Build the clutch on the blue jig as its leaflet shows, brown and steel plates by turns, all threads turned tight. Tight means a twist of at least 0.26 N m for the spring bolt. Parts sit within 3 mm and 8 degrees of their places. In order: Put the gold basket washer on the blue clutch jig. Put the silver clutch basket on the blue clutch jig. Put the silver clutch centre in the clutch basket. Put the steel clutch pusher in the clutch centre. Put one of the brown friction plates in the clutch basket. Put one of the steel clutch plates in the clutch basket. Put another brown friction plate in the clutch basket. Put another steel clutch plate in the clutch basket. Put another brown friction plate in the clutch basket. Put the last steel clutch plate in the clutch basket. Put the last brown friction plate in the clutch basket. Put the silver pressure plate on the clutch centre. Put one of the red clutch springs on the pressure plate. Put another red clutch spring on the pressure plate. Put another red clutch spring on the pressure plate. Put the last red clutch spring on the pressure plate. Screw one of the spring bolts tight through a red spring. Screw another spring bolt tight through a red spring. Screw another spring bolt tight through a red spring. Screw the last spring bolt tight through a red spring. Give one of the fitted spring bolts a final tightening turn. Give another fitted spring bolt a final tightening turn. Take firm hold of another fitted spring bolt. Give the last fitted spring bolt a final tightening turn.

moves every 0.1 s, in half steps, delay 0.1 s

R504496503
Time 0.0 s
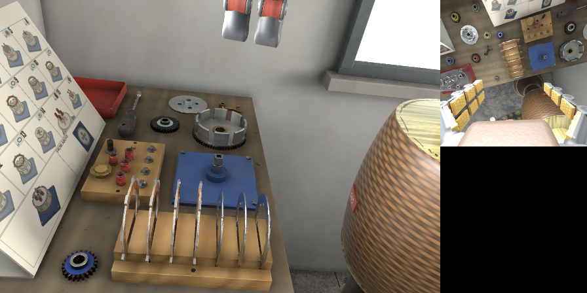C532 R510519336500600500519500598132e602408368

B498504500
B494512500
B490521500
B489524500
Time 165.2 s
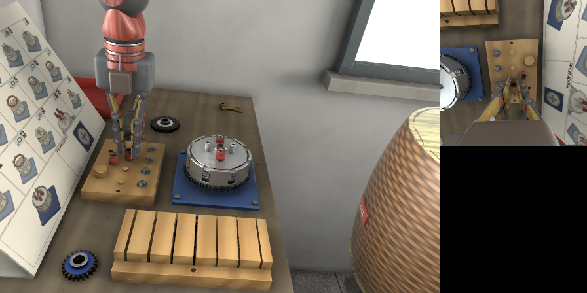C532 R464594388500600500400500498015e539449377

hold
R502482500
R502468500
R502458502
R508460501
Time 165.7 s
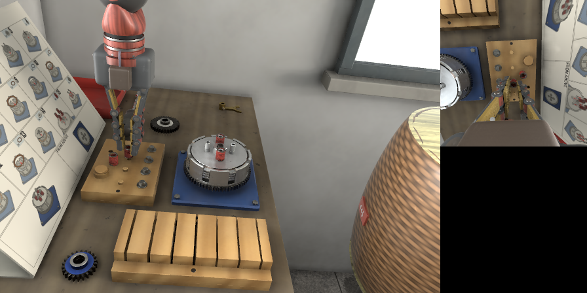C532 R464591388500600500400500498015e540447377

R526456501
R553452498
R584444497
R604442497
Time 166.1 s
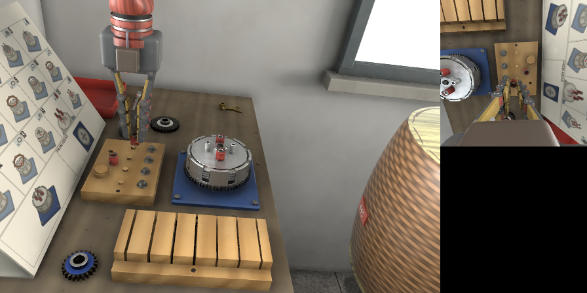C532 R469583388500600500400500498015e546440376

R611454496
R607474495498500498500
R590492496
R571498499
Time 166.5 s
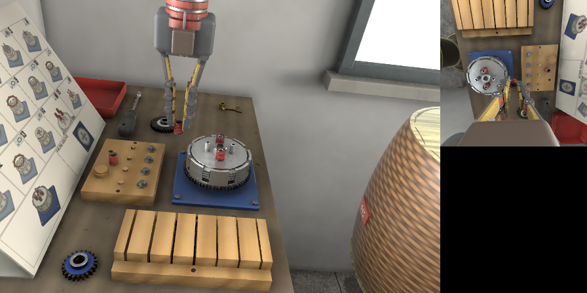C532 R491574386499600500400499498015e562427375

R551500499
R533498500
R518498499
hold
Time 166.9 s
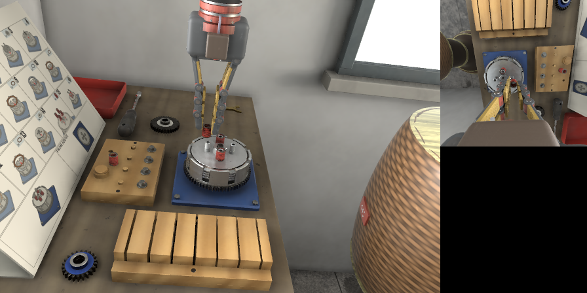C532 R501574386500600500400500498015e568424375

hold
hold
R502504502
R502512502
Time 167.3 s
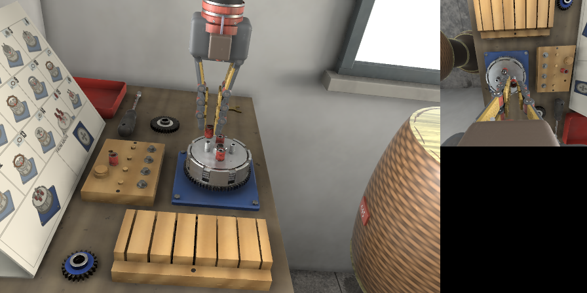C532 R502574386500600500400500498015e569423375

R502516502
R502512500
R502508500
R502506500
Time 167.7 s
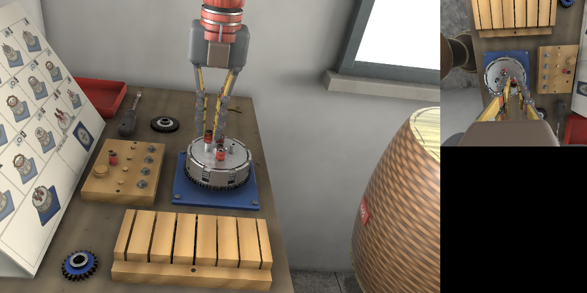C532 R502577386501600500400501498015e566425375

R502504502
hold
hold
hold
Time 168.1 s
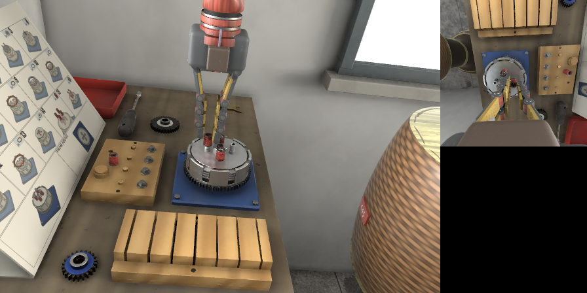C532 R502579386500600500400500498015e566426375

hold
R504500503
hold
R502502502
R502502500
R502502500
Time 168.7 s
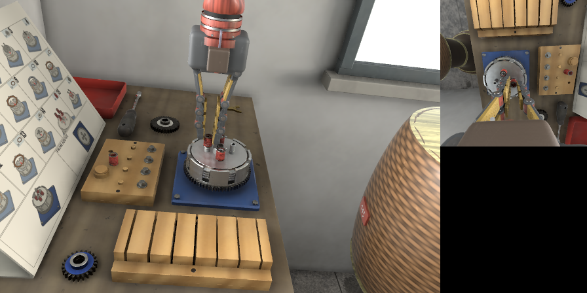C532 R502580386500600500400500498015e565426375

R502500502
R502500502500500500510
hold
hold
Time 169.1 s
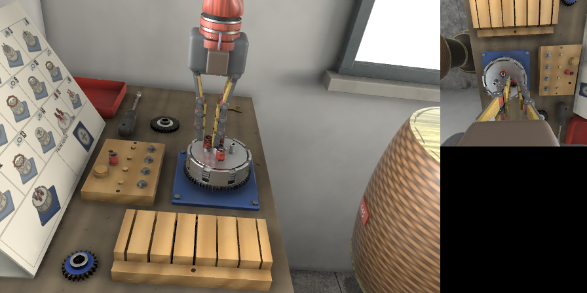C532 R502580386501600500400501498015e565427375

hold
hold
hold
hold
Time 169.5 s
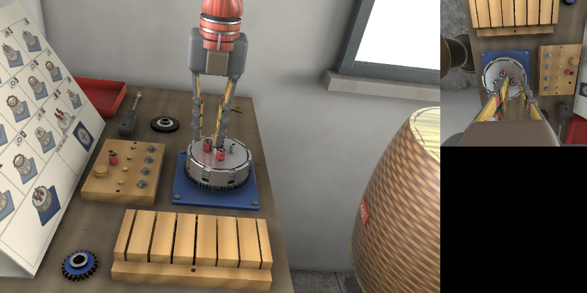C532 R502580386501600500400501498025e564427375

hold
R504488501
R498480500500500502503
R474478499
R443486498
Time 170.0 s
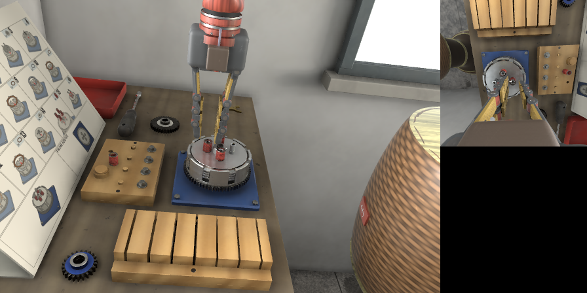C532 R500578385500600500400500498026e565426375

R405496495
R379506494
R371520493
R381528492
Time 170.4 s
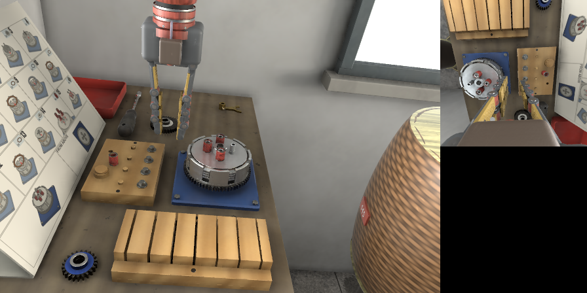C532 R477579384501600500400501498028e551435375

R403530494
R425524496
R450516497
R470510499
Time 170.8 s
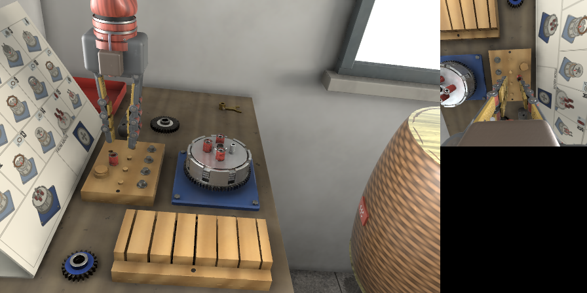C532 R461585383501600500400501498028e542445374

R486502499
hold
R502496502
hold
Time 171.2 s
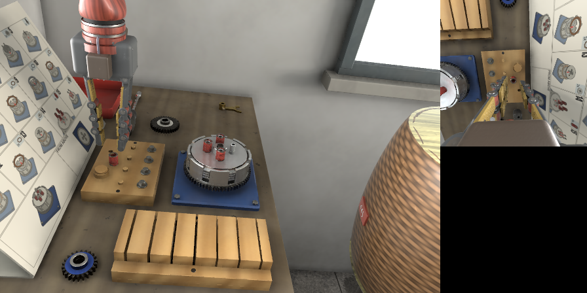C532 R458586382500600500400500498028e539448374

hold
hold
R502504500
R502508500
R504512503
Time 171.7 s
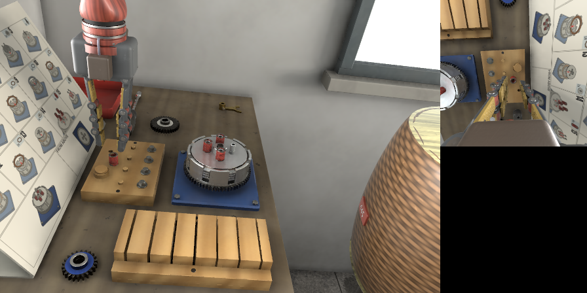C532 R458587383500600500400500498028e539448374

R502510502
R504512503
R502512500
R504514501
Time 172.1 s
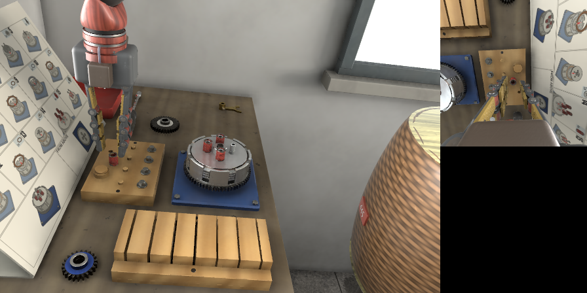C532 R458591383500600500400500498028e537450374

R502512500
R502512502
R502508502
hold
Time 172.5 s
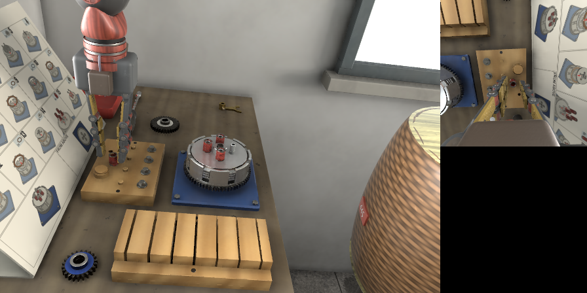C532 R458594383500600500400500498028e536452375

hold
R504496501500498500480
hold
R502498500500500500500
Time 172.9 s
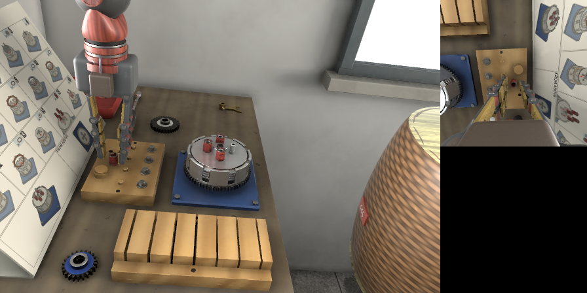C532 R458594383500600500400500497028e536452375

hold
hold
hold
hold
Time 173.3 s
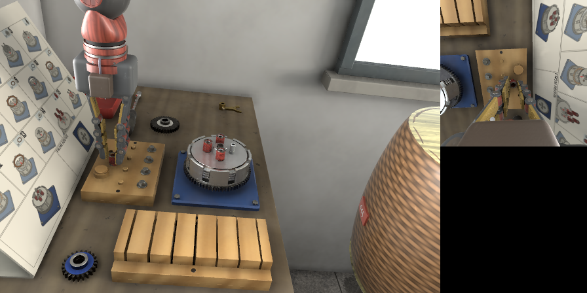C532 R458594383500600500400500497016e536452374

hold
hold
hold
hold
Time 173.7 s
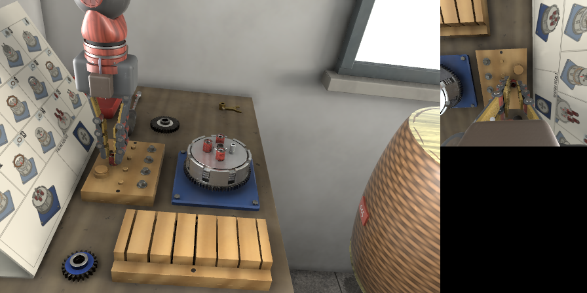C532 R458594383500600500400500497015e536452375

hold
R504480503
R504466503
R502456502
R508460501
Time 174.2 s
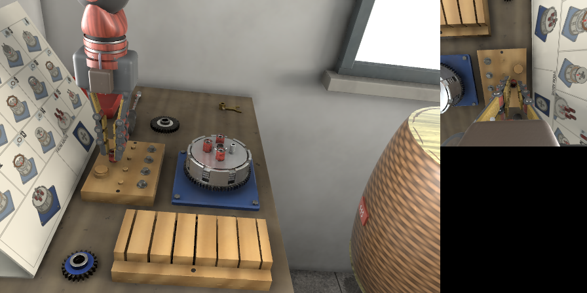C532 R458591383500600500400500497015e537450374

R526460501
R554460504
R588452506
R615446507
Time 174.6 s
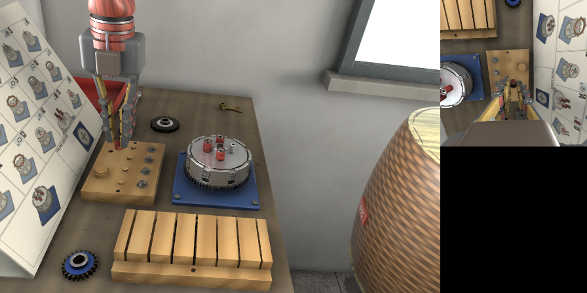C532 R465583383500600500400500497015e546440374

R631452508
R637468509
R630484510
R623494508
